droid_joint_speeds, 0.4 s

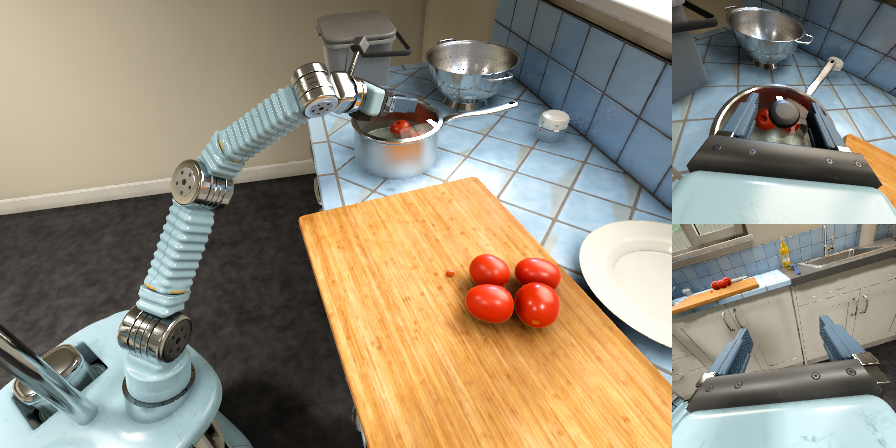R joints 6 -43 -17 129 58 55 90, 327 -274 943, 80 59 -7, 59 -81 -4, 94. L joints 108 23 109 53 85 -68 38, 308 795 1045, 24 89 -39, 96 -26 0, 68. Torso joints 248. Camera 701 100 1430, -48 55 -68, 80 60 -6

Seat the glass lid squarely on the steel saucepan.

[0.00, 0.00, 0.00, 0.00, 0.00, 0.00, 0.00, 0.00, 0.09, -0.03, 0.09, 0.04, 0.02, -0.03, 0.02, 0.27, 0.000]
